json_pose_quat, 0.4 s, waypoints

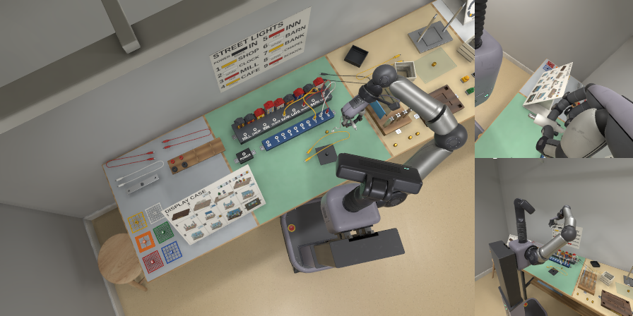R 306 -58 543, -27 -4 -96, -14 99 0, 2, tips 14 28 91, 17 45 93, 5 38 52, -8 36 47. Base. Camera -56 316 1687, 28 3 -96, -21 -97 -9
{"arm": {"position": [0.306, -0.058, 0.543], "rotation": [0.137, 0.072, -0.988, 0.009], "gripper": 0.002, "thumb": [0.014, 0.028, 0.091], "index": [0.017, 0.045, 0.093], "middle": [0.005, 0.038, 0.052], "ring": [-0.008, 0.036, 0.047]}, "base": [0.000, 0.000, 0.000]}

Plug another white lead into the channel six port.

{"arm": {"position": [0.306, -0.058, 0.542], "rotation": [0.137, 0.072, -0.988, 0.010], "gripper": 0.000, "thumb": [0.016, 0.040, 0.085], "index": [0.018, 0.034, 0.085]}}
